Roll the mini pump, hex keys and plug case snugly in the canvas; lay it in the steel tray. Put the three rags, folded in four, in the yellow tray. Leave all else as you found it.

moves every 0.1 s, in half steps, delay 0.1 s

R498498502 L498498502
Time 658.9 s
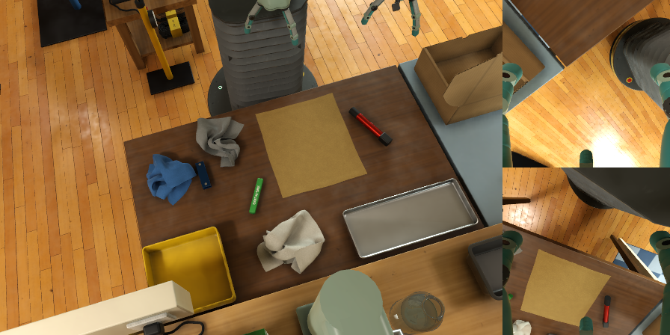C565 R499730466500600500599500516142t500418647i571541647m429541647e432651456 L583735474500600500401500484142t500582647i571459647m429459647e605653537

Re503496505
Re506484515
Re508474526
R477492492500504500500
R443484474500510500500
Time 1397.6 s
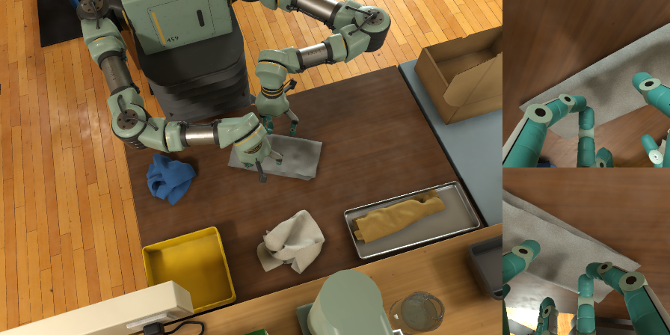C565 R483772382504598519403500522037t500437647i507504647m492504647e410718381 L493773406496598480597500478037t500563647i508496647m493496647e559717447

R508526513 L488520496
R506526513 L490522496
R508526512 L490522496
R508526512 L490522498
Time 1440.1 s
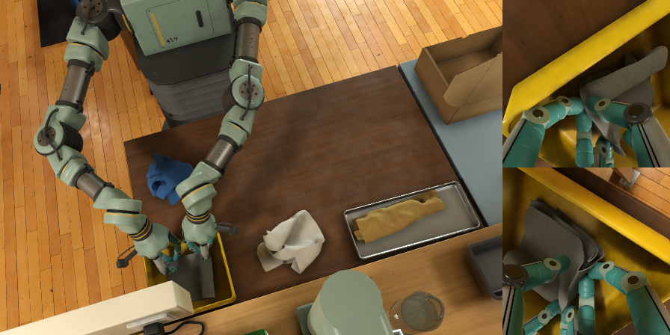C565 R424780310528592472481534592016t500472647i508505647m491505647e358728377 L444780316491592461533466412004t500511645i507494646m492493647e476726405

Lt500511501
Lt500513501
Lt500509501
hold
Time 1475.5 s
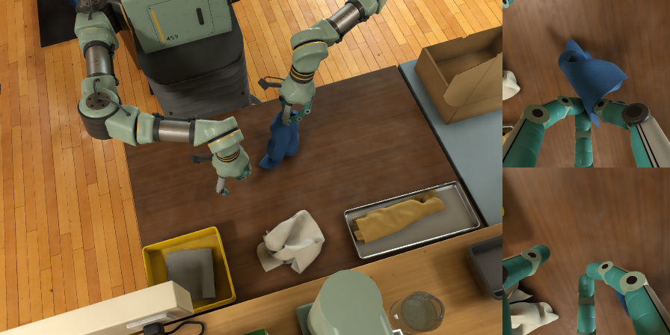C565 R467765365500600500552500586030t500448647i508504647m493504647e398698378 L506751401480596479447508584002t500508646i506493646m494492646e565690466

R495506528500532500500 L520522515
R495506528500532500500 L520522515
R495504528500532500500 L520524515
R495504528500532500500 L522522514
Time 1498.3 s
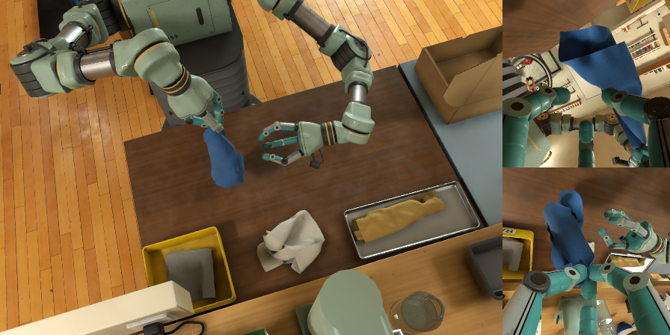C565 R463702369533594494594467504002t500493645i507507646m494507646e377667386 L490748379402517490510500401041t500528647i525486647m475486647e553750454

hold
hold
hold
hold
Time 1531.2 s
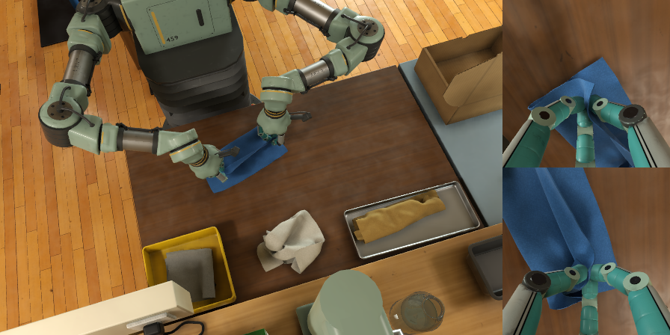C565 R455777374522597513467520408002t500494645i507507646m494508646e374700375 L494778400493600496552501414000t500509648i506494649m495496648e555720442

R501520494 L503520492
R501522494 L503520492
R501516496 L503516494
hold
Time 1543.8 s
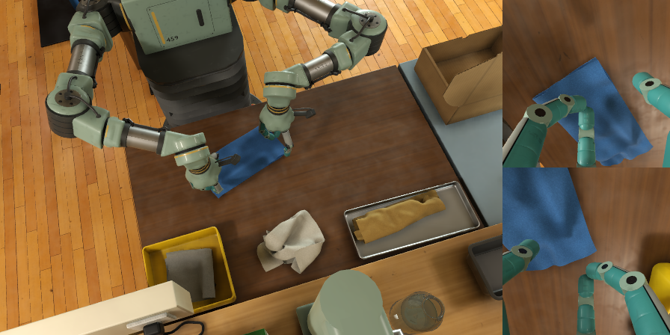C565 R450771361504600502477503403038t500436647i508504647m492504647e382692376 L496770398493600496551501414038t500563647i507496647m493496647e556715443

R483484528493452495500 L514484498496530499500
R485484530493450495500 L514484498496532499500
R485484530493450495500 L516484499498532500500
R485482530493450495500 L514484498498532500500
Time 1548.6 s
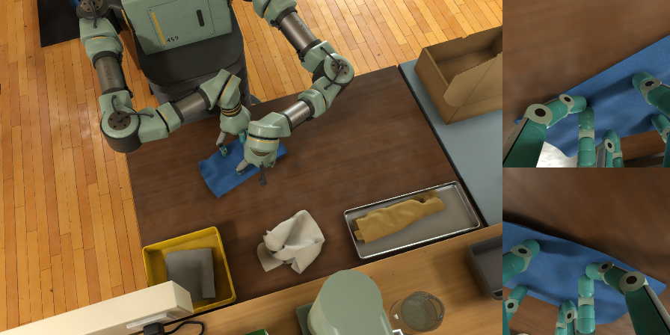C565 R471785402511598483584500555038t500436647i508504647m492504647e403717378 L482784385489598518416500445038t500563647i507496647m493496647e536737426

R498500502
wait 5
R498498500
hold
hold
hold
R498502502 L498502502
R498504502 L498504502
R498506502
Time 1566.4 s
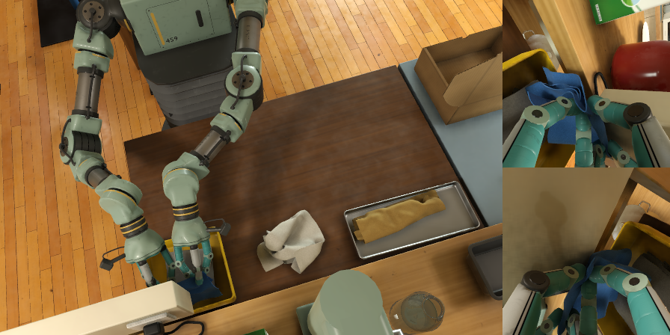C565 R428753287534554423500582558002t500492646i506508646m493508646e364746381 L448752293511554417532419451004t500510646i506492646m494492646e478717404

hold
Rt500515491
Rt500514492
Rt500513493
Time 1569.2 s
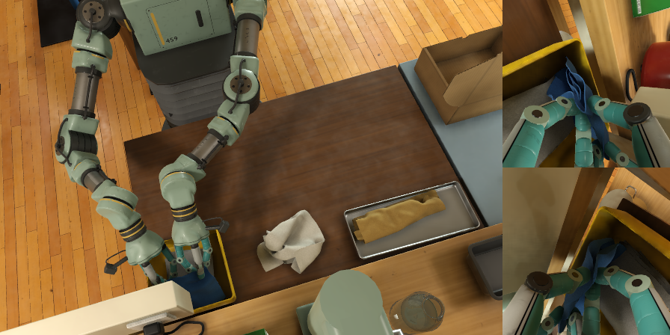C565 R427763292538564434492574567004t500497643i506513646m493513647e360746382 L446762300514565425537426443004t500509646i506492646m494492646e476720404

R497506518508502503500 L501504518508504503500
hold
R499498506
hold
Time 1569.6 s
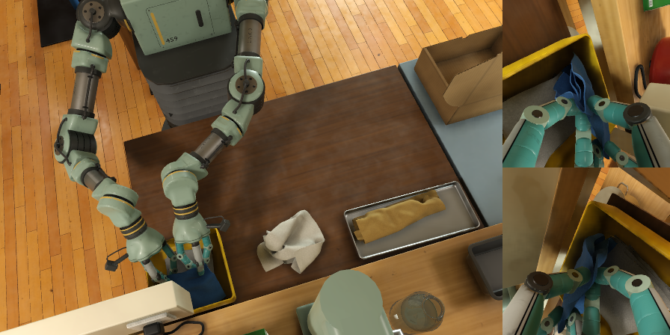C565 R426764295537568436492571570004t500497643i506513646m493513647e359746382 L446764302511568427537429440004t500509646i506492646m494492646e479721404

L503496505
hold
R500494502 L503496505
R499488506502500500500 L501496508502502500500
R498482510504500501500 L500496510
R498476512 L500496514504504503500
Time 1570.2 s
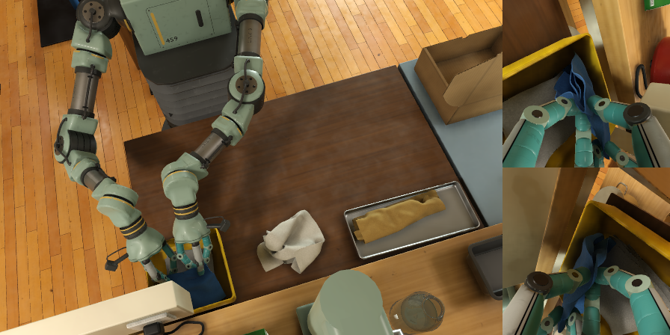C565 R426764295537568436492570570004t500497643i506513646m493513647e359746382 L446764302511568427537430439004t500509646i506492646m494492646e479721404

R500474514506500503500 L499496516506504503500
R499474516506500503500 L499498516
R500476514506502503500 L499498516506502503500
R500480512 L500498512504502501500
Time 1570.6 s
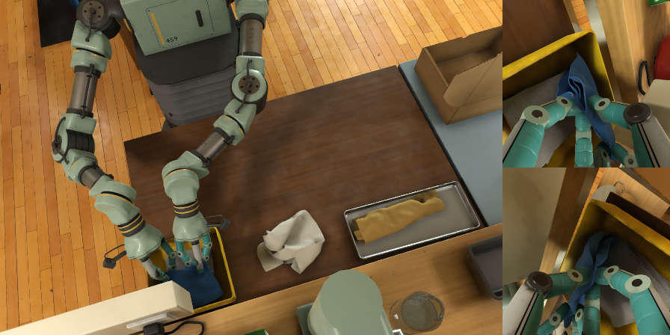C565 R426761296536570438491568572004t500497643i506513646m493513647e359744381 L445764304508570429536432437004t500509646i506492646m494492646e481721404

hold
R499492506
hold
hold
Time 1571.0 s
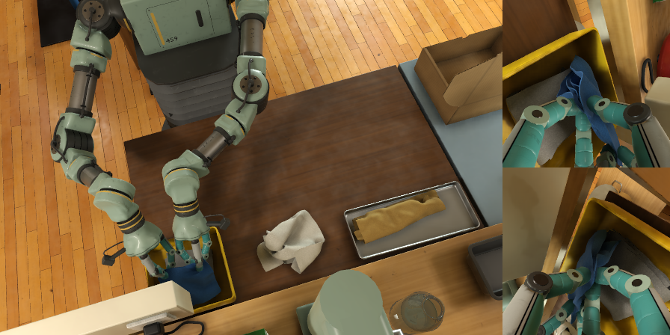C565 R426759298535571439491567574004t500497643i506513646m493513647e359742381 L445764305507571430536433435004t500509646i506492646m494492646e481721404

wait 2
R498498510504500501500 L500502512504502503500
R497500518510500504500 L499504518510504504500
R494502525513498504500 L498508524513506504500
R493504527515498505500 L496510526515506505500
R493508527513498504500 L496510526515506505500
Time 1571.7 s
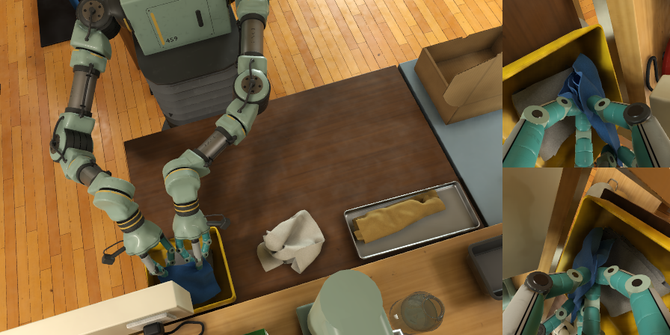C565 R425760299534574442490564576004t500497643i506513646m493513647e359741381 L444765306505574433536436432004t500509646i506492646m494492646e482721404

R494512523513500504500 L498510524513506504500
R494516521513500504500 L498510522513506504500
R495516519515500505500 L501512520513506504500
R495518519515498505500 L501512520515504505500
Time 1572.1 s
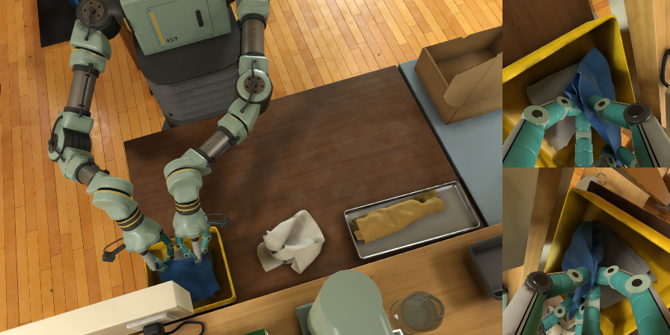C565 R424762303533579448489558580004t500497643i506513646m493513647e358741381 L443767309501579438535442427004t500509646i506492646m494492646e483721404

R495518519515498505500 L501512520515504505500
R495520519515498505500 L499512520515504505500
R495520519515498505500 L499512518517504505500
R495522517517496505500 L499512518517504505500
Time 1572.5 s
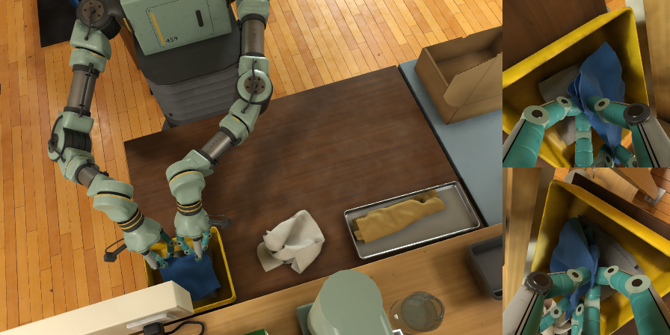C565 R423766306531583454487551585004t500497643i506513646m493513647e358740380 L443770312498583445534449421004t500509646i506491646m494492646e483722404

R493522517517496505500 L499512520517504505500
R495524517519496505500 L499514520517504505500
R495522517517496505500 L499512520517504505500
R496514513 L501508516513502504500
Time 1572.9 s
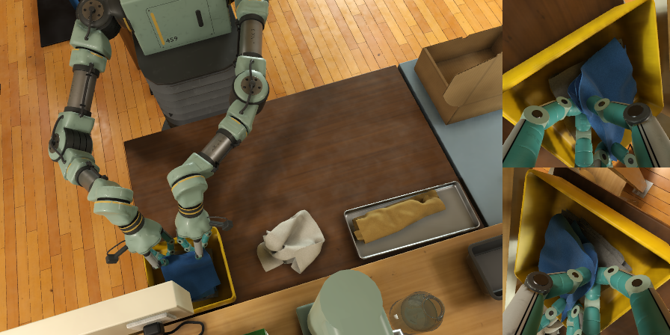C565 R422770308530588463484543589004t500497643i506513646m493513647e360740380 L442772314495588453534457416004t500509646i506491646m494492646e480722404

R496506510508498503500
hold
R499498504
hold
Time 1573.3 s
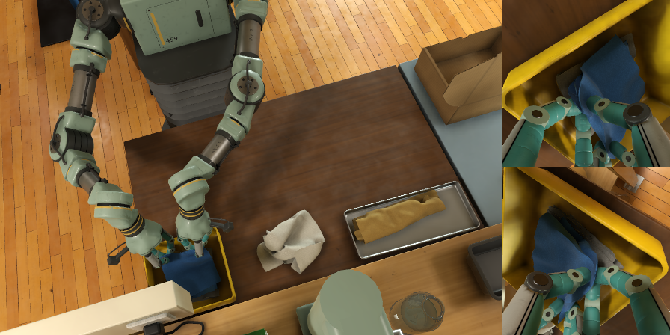C565 R422772310529590468482537591004t500498643i506513646m493513647e360739380 L442774316493591458533463413004t500509646i506491646m493492646e478721404

hold
hold
hold
hold
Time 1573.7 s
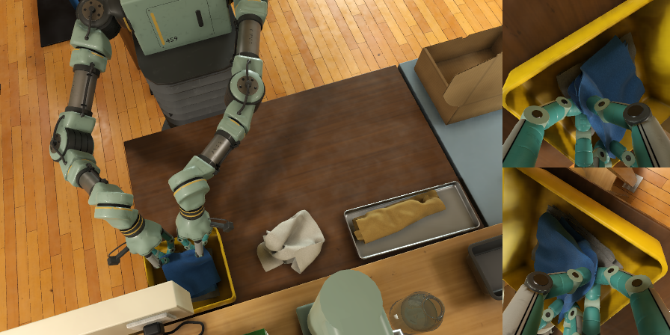C565 R422772310529591469482537591004t500498643i506513646m493513647e361739379 L442774316493591458533463413004t500509646i506491646m493492646e478721404

R499502504 L503500507500500500500
R499510506502500502500 L503506509502500500500
R498516510504498503500 L502510511504502503500
R498518510506498503500 L502510512506502503500
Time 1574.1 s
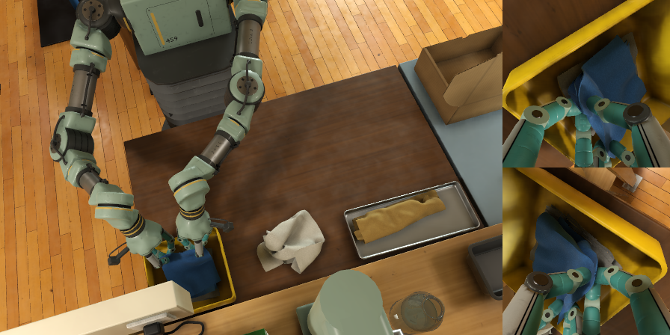C565 R422773310528591469482537591004t500498643i506513646m493513647e361739380 L442774316493591459533464413004t500509646i506491646m493492646e477722404

R498518510506498501500 L502510512506502503500
R498518510506498501500 L502510512506500501500
L502506511504500501500
hold
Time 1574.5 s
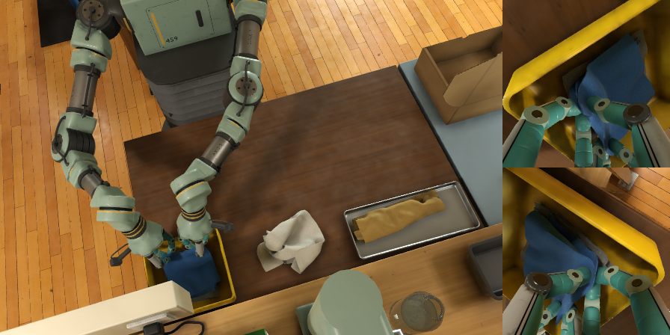C565 R421777311528592472481533592004t500498643i506513646m493513647e361740380 L442777317491592462533467412004t500509646i506491646m493492646e476722404

hold
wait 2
Lt500508499i503504501m498503500
R499498504
Lt500509499
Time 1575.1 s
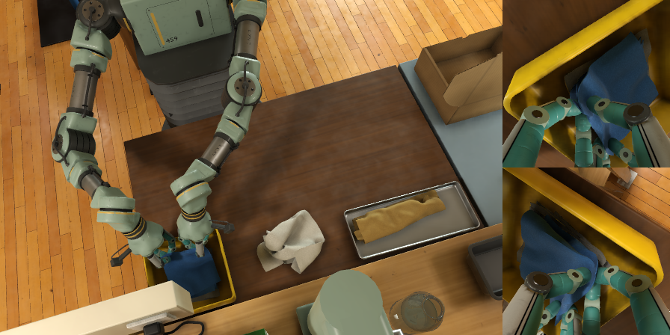C565 R421777311528592473480533592004t500498643i506513647m493513647e361740380 L441777317491592463533468411005t500510646i506492646m493492647e475722404

Lt500513501
Ri494484494
Ri493483493 L501496506500502500500t500508501
hold
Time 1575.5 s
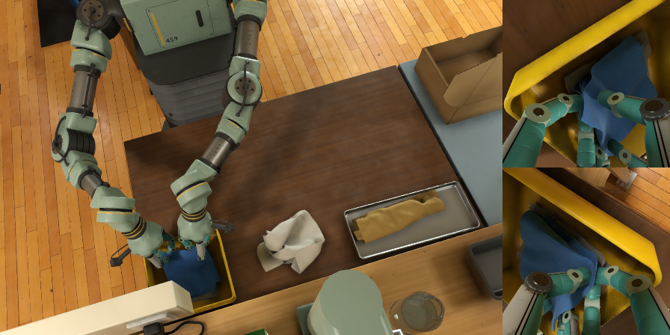C565 R421777311528592473480533592004t500498643i506513646m493513647e361740380 L442777317491592463533467411014t500525646i509495647m491495647e476722404

L501496508
hold
hold
hold
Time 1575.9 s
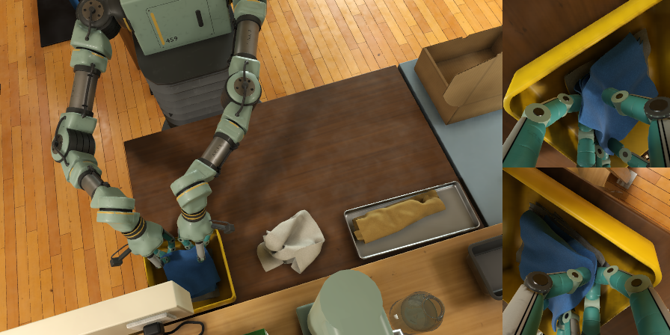C565 R421777311528592473480533592004t500497643i506512646m493513647e361741380 L442777317491592463532468411016t500528646i509495647m491495647e475722404

hold
L501496506
Rt500500498i499487497m498492500
Rt500491500i498486497
Rt500490501i501488499
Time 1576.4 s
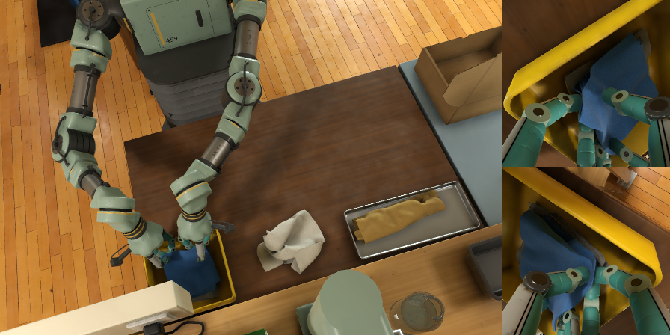C565 R421777311528592473480533592004t500495643i506510646m492511647e361741380 L442777317491592463532468411016t500528646i509495647m491495647e475722404

Rt500488502i502494500
Rt500486503i502500501
Rt500486502
hold
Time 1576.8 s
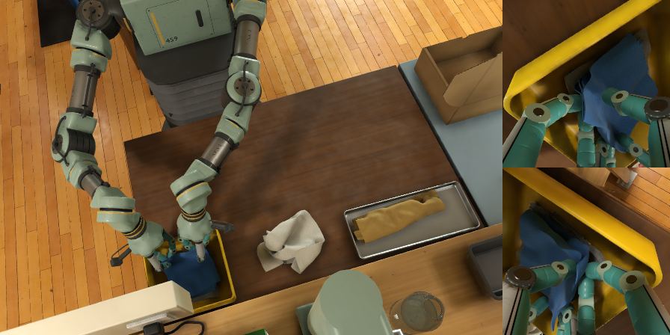C565 R421777311528592473480533592011t500478646i508503646m491505647e361741380 L442777317491592463532468411016t500528646i509495647m491495647e475722404

hold
Ri500501500
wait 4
R503494505
hold
hold
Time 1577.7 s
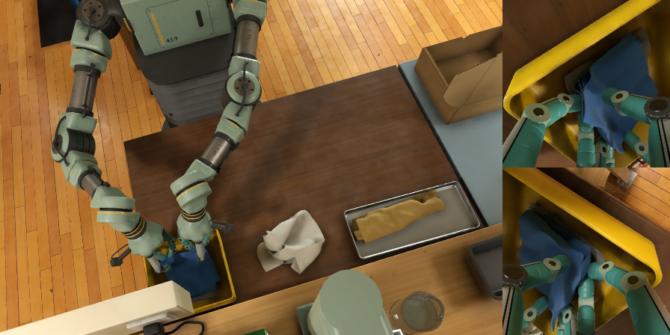C565 R421777311528592473480533592016t500471646i508505647m491505647e361741380 L442777317491592463532468411016t500528646i509495647m491495647e475722404

R503496505
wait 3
R501494508 L502494511
R498492510e506504499 L499492516
R498488514e502504500 L499490518
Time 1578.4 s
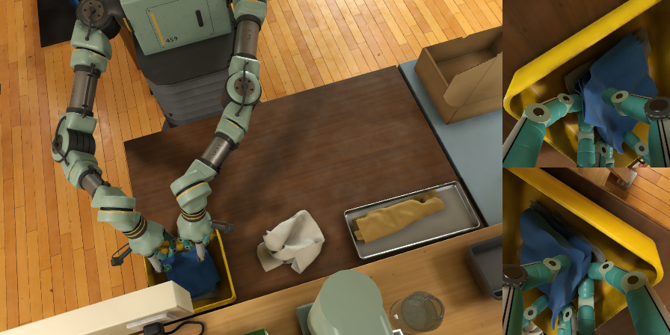C565 R421777312528592473480533592016t500471646i508505647m491505647e361740380 L441777317491592463532468411016t500528646i509495647m491495647e475722404

R497488516 L497490520
R497488516 L499490520
R495486515 L499488520
R498480514 L499480518
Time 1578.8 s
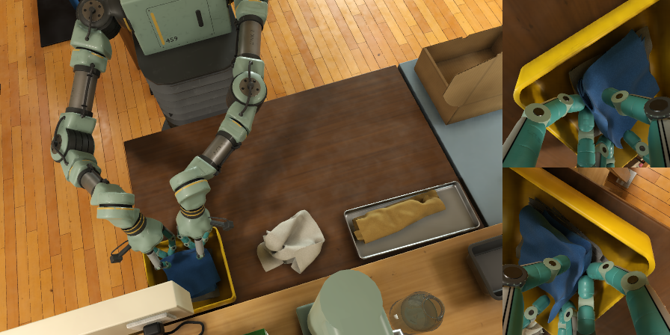C565 R421776314528592473480533592016t500471646i508505647m491505647e360741380 L441776319491592463532467411016t500528646i509495647m491495647e479723404

R498472514 L499472518498500500500
R498464514498502500500 L499464516
R498460514 L498460514496498499500
R498454512496502499500 L498454514
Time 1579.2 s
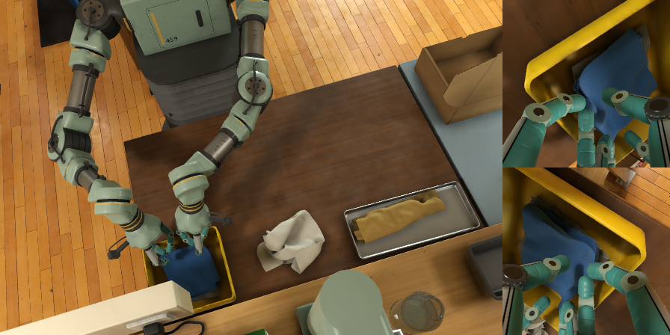C565 R420773315528592473481533592016t500471646i508505647m491505647e358740380 L441773321491592462532467411016t500528646i509495647m491495647e483722404

R500448512496500499500 L498448512496498499500
R498442510496500499500 L500444512496500499500
R498440510496500499500 L500442510496500499500
R498440510496500499500 L500440510496500499500
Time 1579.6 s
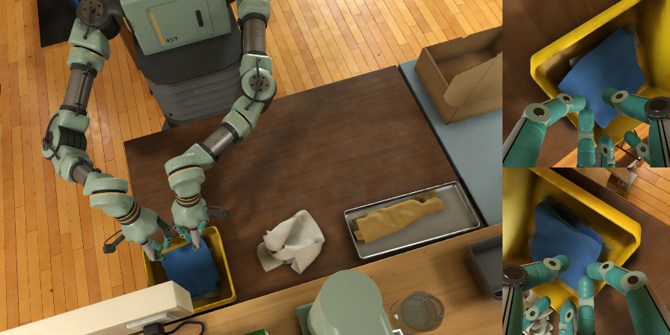C565 R420766316528591471481535592016t500471646i508505647m491505647e356737380 L440766322492592461533465412016t500528646i509495647m491495647e485719404

R500442510496500499500 L498442510496500499500
R501458508 L500456510
hold
R501488504
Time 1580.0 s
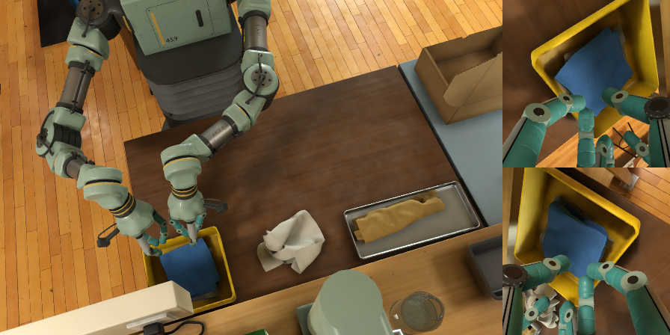C565 R420758317528591469482537591016t500471646i508505647m491505647e355732379 L440758323492591459533463413016t500528646i509495647m491495647e486715404

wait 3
L501496504
hold
L503496505
Le500494500
hold
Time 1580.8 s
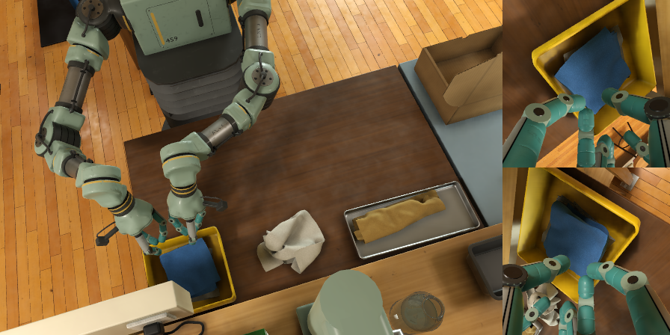C565 R420757318528591469482537591016t500471646i508505647m491505647e355731379 L440757324492591459533463413016t500528646i509495647m491495647e487715404

L503496505
hold
hold
L514488511501488504500t500495500i512493500m488494500
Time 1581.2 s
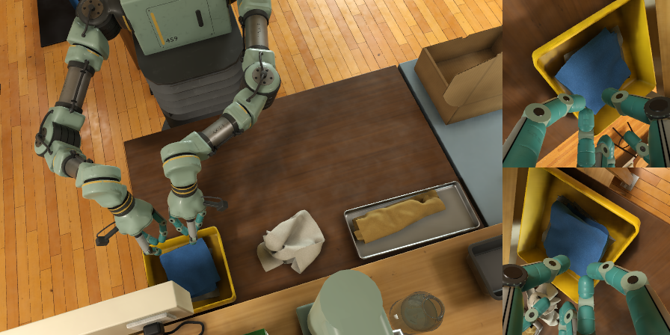C565 R420757318528591469482537591016t500471646i508505647m491505647e355731379 L440756324492591459533463413016t500528646i509495647m491495647e487714404

L528480517503476507500t500502500i517490500m483490500
L541472521505466507500
L545470524505464507500
L547468524505462507500
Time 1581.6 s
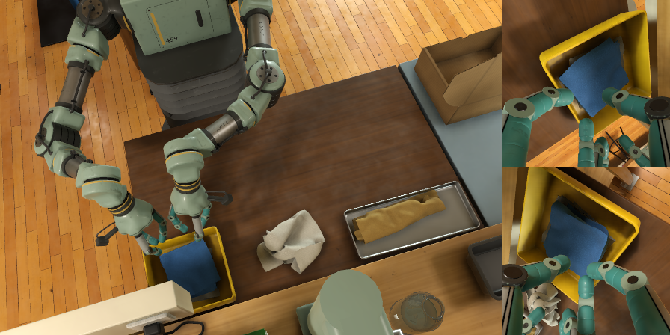C565 R420757318529591469482537591016t500471646i508505647m491505647e355731379 L444754325495591459544465417039t500529646i523487647m477486647e490713404

L547468522507462509500
L547468522507462509500
L547470522507460509500
L545476520504458511500
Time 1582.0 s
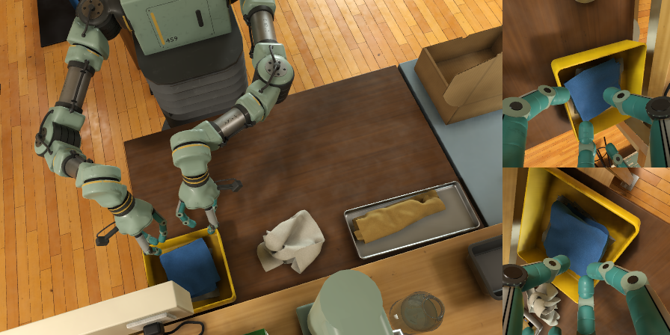C565 R420757318529591469482537591016t500471646i508505647m491505647e355731379 L451750328499592461561470426043t500530646i526485647m474485647e496709405

L540480517502456514500
L538486515499454518500
L536490514497454520500e535492508
L536490512497452520500e535490510
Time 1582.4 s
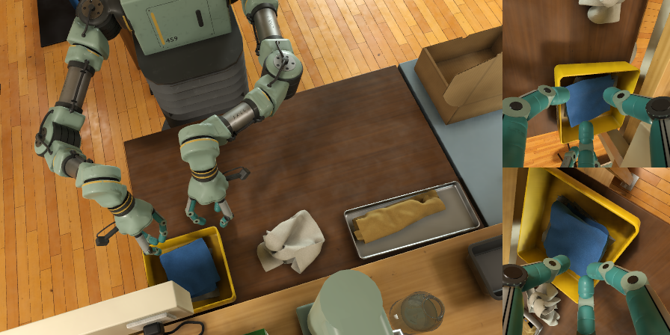C565 R420757318529591469482537591016t500471646i508505647m491505647e355731379 L458747330501593462578476443043t500530646i526485647m474485647e501707406

L536490512497452518500
L536488512499452518500
L536490512499452518500
L536490512499452520500
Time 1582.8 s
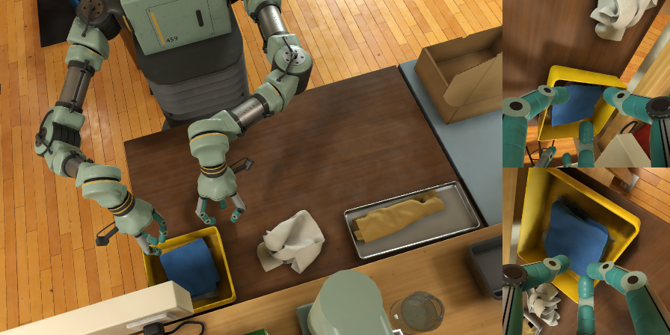C565 R420756318529591469482537591016t500471646i508505647m491505647e355731379 L463746332501592461592484465043t500530646i526485647m474485647e507705408

L536490512497452520500
L536490512497454520500
L536490512497454518500
L536490512497454518500
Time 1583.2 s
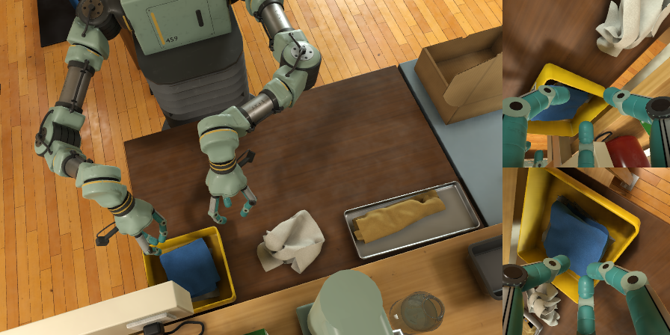C565 R420757318529591469482537591016t500471646i508505647m491505647e355731379 L468745333502592460599494490043t500530646i526485647m474485647e512703410

L536490512497452518500
L536490512497452520500
L536490512497452520500
L535490510499452520500
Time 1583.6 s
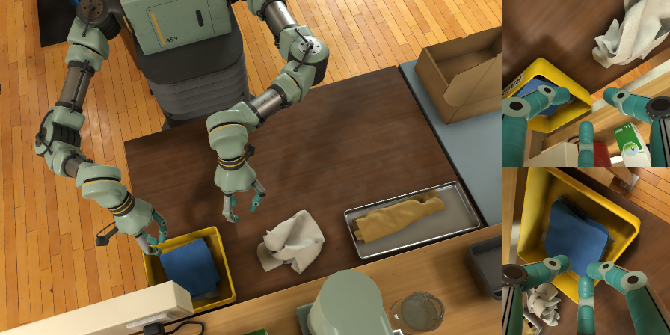C565 R420757318529591469482537591016t500471646i508505647m491505647e355731379 L474744334503591459599504515043t500530646i526485647m474485647e517702412

L535490510499452520500
L536496506497454520500
L536502502495456517500
L537508498493456517500
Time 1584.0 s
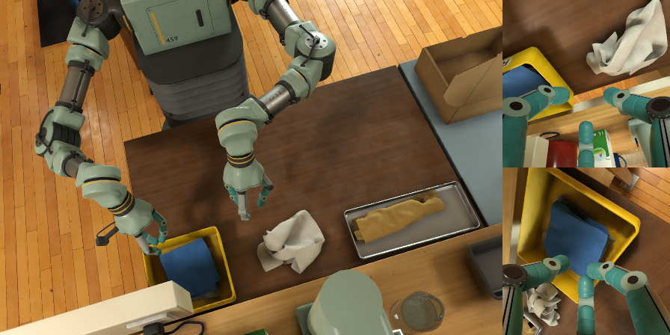C565 R420757318528591469482537591016t500471646i508505647m491505647e355731379 L479743335504591459591514539043t500530646i526485647m474485647e521700414

L535510496493456519500
L535510496493456519500
L535510496493456519500
L535510496493456519500
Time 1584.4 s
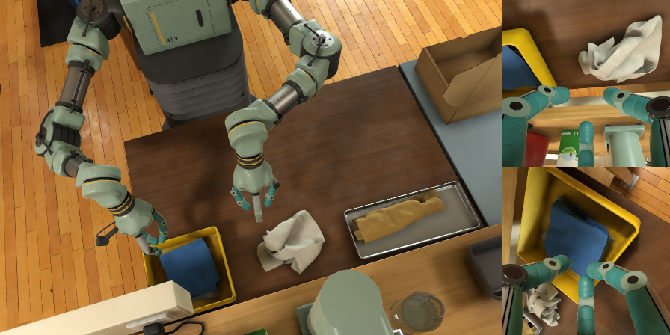C565 R420757318528591469482537591016t500471646i508505647m491505647e355731379 L485745334505590457577524559043t500530646i526485647m474485647e524701415

L535512496493456519500
L535512496493458519500
L535512496493458517500
L535510496493456517500
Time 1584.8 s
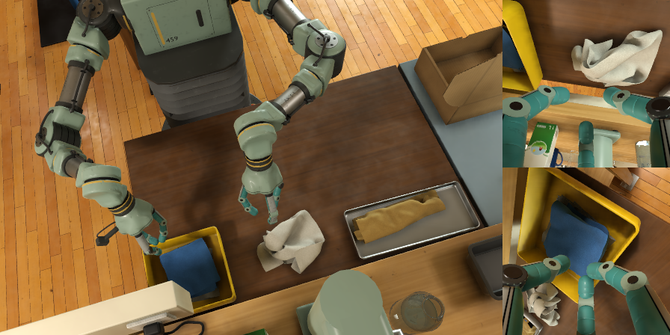C565 R420757318528591469482537591016t500471646i508505647m491505647e355731379 L490747333506589455559533573043t500530646i526485647m474485647e527703417

L535510496493456519500
L535510496493456519500
L536512494493456519500
L536510494493456519500
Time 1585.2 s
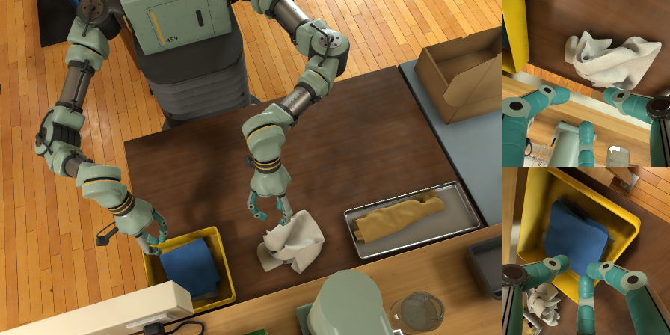C565 R420757318528591469482537591016t500471646i508505647m491505647e355731379 L495749332508588454537541584043t500530646i526485647m474485647e529704418

L535510496493456519500
L533510495493458517500
L533510495493458517500
L533510495493456517500
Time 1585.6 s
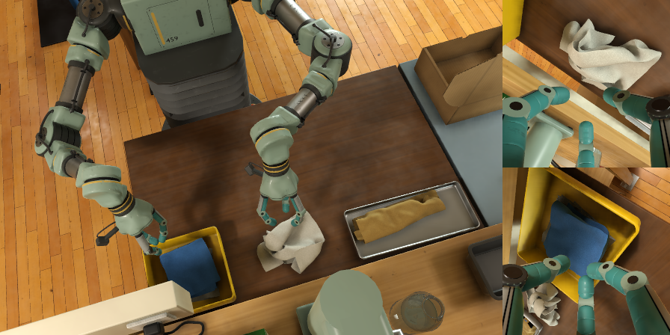C565 R420757318528591469482537591016t500471646i508505647m491505647e355731379 L501751330510587453513546588043t500530646i526485647m474485647e531705419

L536510494493456519500
L536510494491456519500
L533510495493458517500
L523508498494470513500
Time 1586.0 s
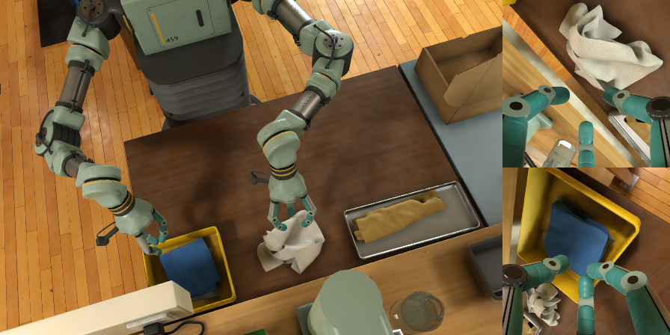C565 R420757318528591469482537591016t500471646i508505647m491505647e355731379 L506753329513587452487550586043t500530646i526485647m474485647e532706419

hold
L506500501
hold
hold
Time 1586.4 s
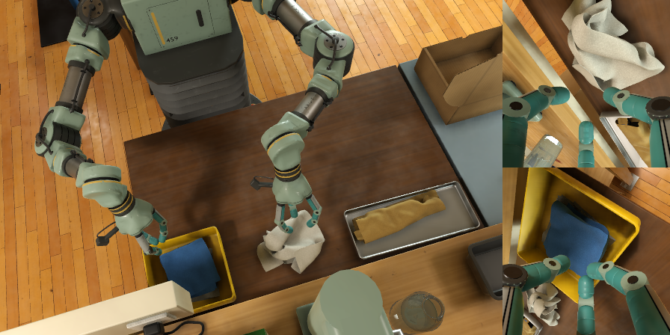C565 R420757318528591469482537591016t500471646i508505647m491505647e355731379 L509754328514586452476550583043t500530646i526485647m474485647e533707420

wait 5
Lt500490501i509495500m491495500
hold
Lt500489500i509495500m491495500
hold
Lm498499500
